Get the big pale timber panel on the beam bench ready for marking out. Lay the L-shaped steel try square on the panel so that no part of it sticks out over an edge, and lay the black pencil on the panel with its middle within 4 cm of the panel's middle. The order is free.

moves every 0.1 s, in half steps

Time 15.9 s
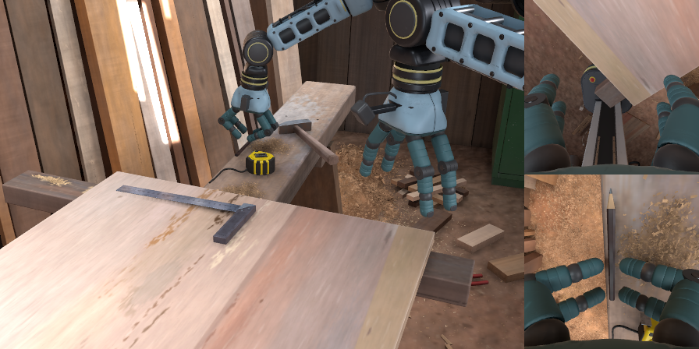C526 R485645594488599504594513468014t519485609i519515609m481515609r481485609e559554583 L543598441500600500456500590112t519566631i519434631m481434631r481566631e591551382

R500532500
R501516498
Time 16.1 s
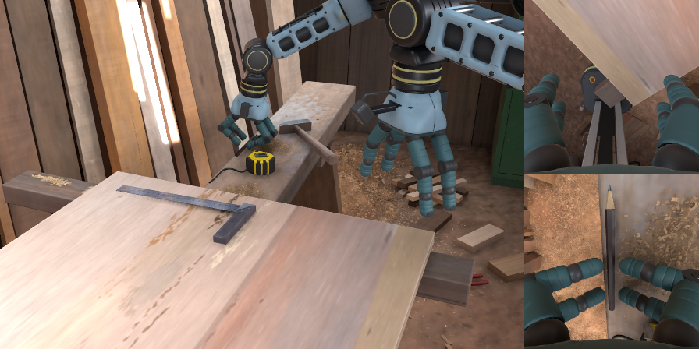C526 R485649594487599504594514468014t519485609i519515609m481515609r481485609e559557582 L543598441500600500456500590112t519566631i519434631m481434631r481566631e591551382

hold
hold
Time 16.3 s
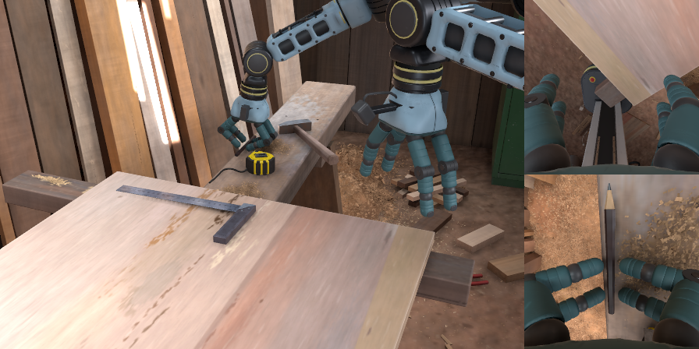C526 R485650594487599504594514468014t519485609i519515609m481515609r481485609e559558581 L543598441500600500456500590112t519566631i519434631m481434631r481566631e591551382

hold
Rt500505500i500495500m500495500r500505500
hold
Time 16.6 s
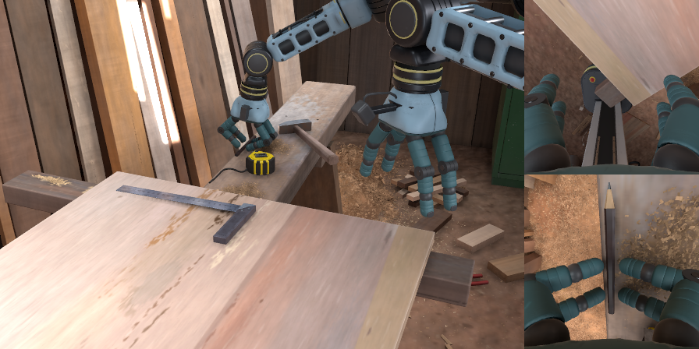C526 R485650594487599504594514468012t519486609i519514609m481514609r481486609e559558581 L543598441500600500456500590112t519566631i519434631m481434631r481566631e591551382

Rt500505500m500495500r500505500
Rt500505500i500495500m500495500r500505500
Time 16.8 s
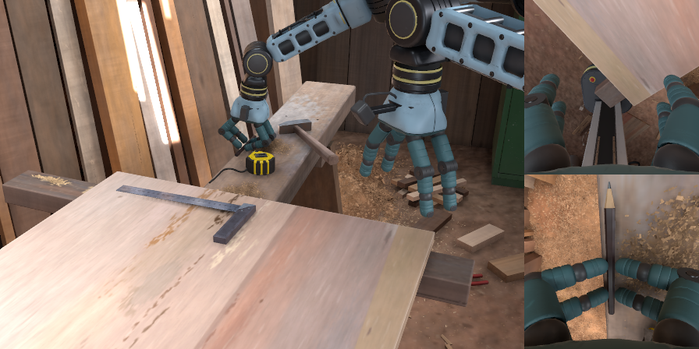C526 R485650594487599504594514468005t519490609i519511609m481510609r481489609e559558581 L543598441500600500456500590112t519566631i519434631m481434631r481566631e591551382

Rt500505500i500495500m500495500r500505500
Rt500503500m500497500r500505500
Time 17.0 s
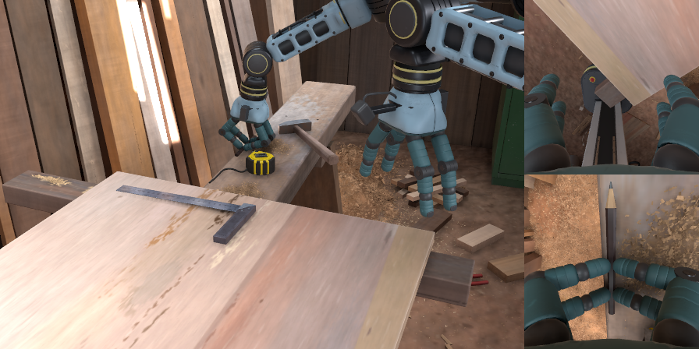C526 R485650594486599504594514468000t519492609i519509609m481508609r481492609e559558581 L543598441500600500456500590112t519566631i519434631m481434631r481566631e591551382

Rt500501499i500499499m500498499r500501499
Rt500501498i500498498m500497497r500503497
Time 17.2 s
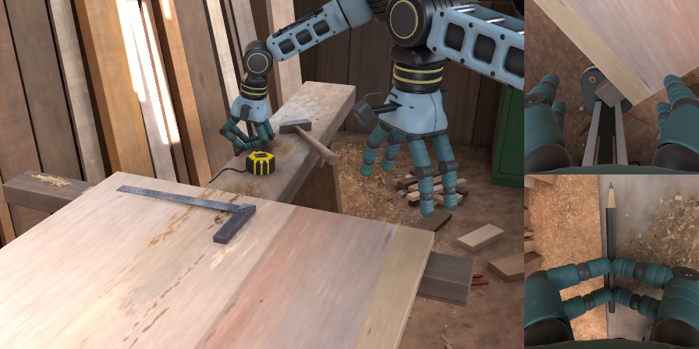C526 R485649594486599504594514468000t519493609i519508609m481508609r481493610e559558581 L543598441500600500456500590112t519566631i519434631m481434631r481566631e591551382

Ri500498497
Ri500498498
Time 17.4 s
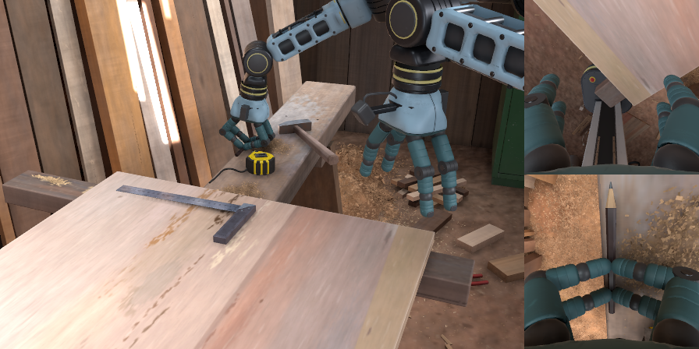C526 R485650594486599504594514468000t519492608i519508608m481508608r481492609e559558581 L543598441500600500456500590112t519566631i519434631m481434631r481566631e591551382

hold
Rt500502498i500497498m500496497r500504497
Rt500503498i500496498
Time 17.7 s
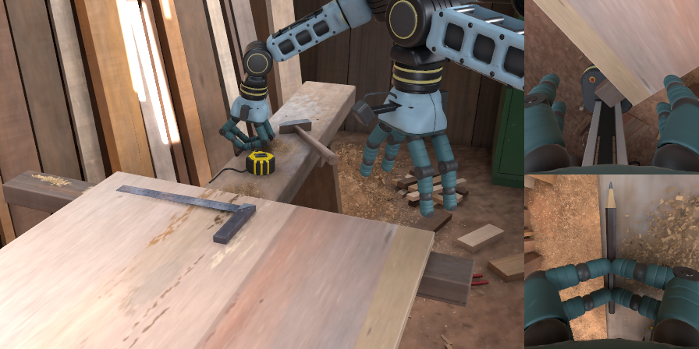C526 R485650594486599504594514468000t519492608i519508608m481508608r481492609e559558581 L543598441500600500456500590112t519566631i519434631m481434631r481566631e591551382

Ri500496497m500495497r500505496
Ri500495497m500494496r500506496
R503494499t500504497i500494496r500506495
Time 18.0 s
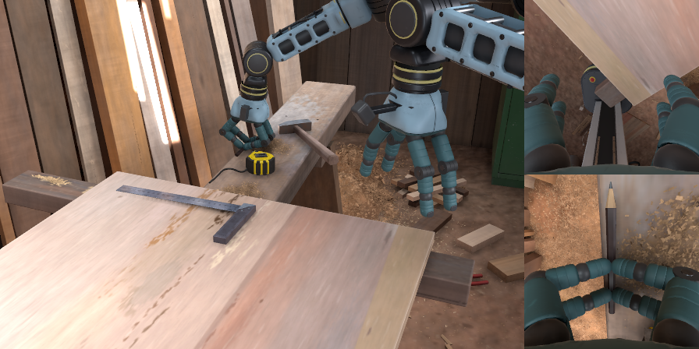C526 R485650594486599504594514468000t519492608i519508608m481507608r481492609e559558581 L543598441500600500456500590112t519566631i519434631m481434631r481566631e591551382

R503486499m500493495r500507495
R503468499i500493495r500508494
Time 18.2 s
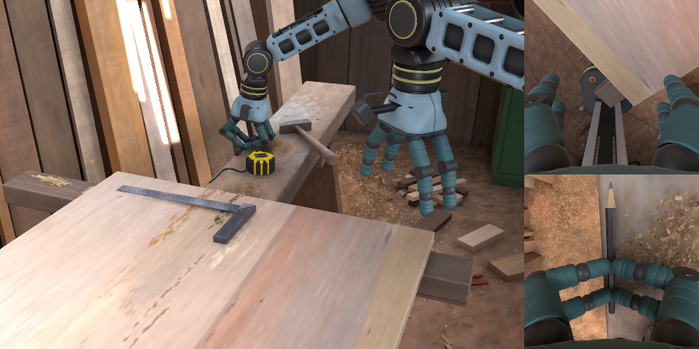C526 R485649594487599504594514468000t519492608i519508608m481507608r481492608e559557581 L543598441500600500456500590112t519566631i519434631m481434631r481566631e591551382

R503450499
R504424497498506499500
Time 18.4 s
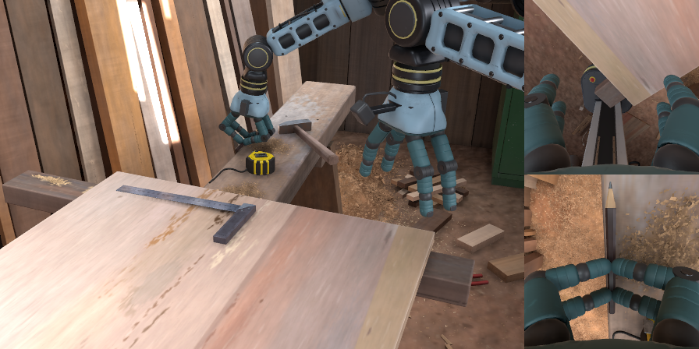C526 R485645594486599504594514468000t519492608i519507608m481508608r481492608e560554583 L543598441500600500456500590112t519566631i519434631m481434631r481566631e591551382

R501404489496512500500
R499394468492524498500
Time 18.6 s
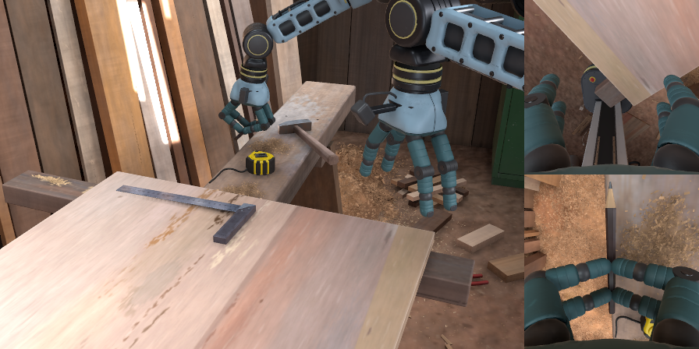C526 R485637593487599504593514465000t519492608i519507608m481508608r481492608e560546584 L543598441500600500456500590112t519566631i519434631m481434631r481566631e591551382

R496398444488534498500
R492420415486540497500
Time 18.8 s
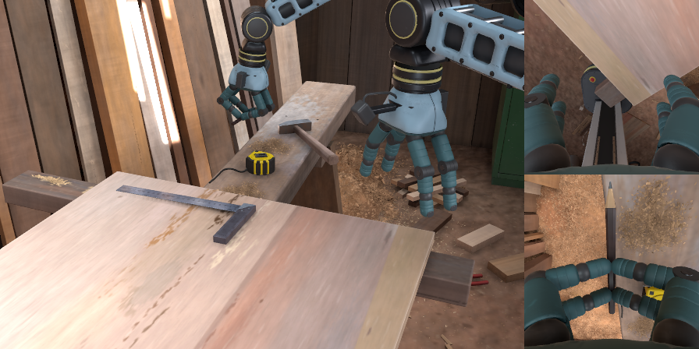C526 R484628589487599502589512456000t519492608i519507608m481508608r481492608e560539584 L543598441500600500456500590112t519566631i519434631m481434631r481566631e591551382

R489446395484542496500
R488472384483544498500
